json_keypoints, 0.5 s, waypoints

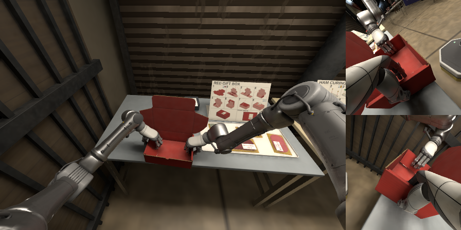R 587 -66 31, 1 7 -100, 8 99 7, 4, tips 17 38 134, 25 58 135, 7 58 135, -11 58 131. L 605 174 51, 0 4 -100, 8 100 4, 39, tips 14 -23 134, 24 -77 135, 6 -81 135, -11 -78 131. Base. Head 5 41. Camera 140 7 728, 75 6 -66, 8 -100 0
{"right": {"points": [586.4, -74.3, 150.3, 586.2, -77.9, 29.8, 588.1, -54.2, 31.4], "thumb": [16.5, 37.9, 133.7], "index": [24.7, 57.6, 135.0], "middle": [6.9, 58.1, 134.7], "ring": [-11.3, 58.5, 131.3]}, "left": {"points": [604.8, 168.3, 171.3, 607.3, 203.1, 52.7, 602.6, 144.0, 50.1], "thumb": [14.1, -23.2, 133.7], "index": [24.5, -76.7, 135.0], "middle": [6.5, -80.8, 135.0], "ring": [-11.3, -77.9, 131.3]}, "base": [0.0, 0.0, 0.000], "head": [0.082, 0.721]}

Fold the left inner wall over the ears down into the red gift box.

{"right": {"points": [586.4, -73.8, 150.4, 586.2, -75.6, 30.0, 587.9, -55.3, 31.4], "thumb": [12.7, 67.9, 120.6], "index": [23.1, 46.8, 131.0], "middle": [6.1, 49.8, 130.5], "ring": [-11.9, 54.5, 129.9]}, "left": {"points": [604.1, 173.4, 161.8, 605.7, 197.5, 43.2, 603.1, 165.7, 41.0], "thumb": [14.8, -41.9, 129.9], "index": [23.3, -63.2, 132.5], "middle": [6.5, -74.7, 134.0], "ring": [-11.2, -72.4, 131.3]}, "base": [0.2, 0.1, 0.000]}
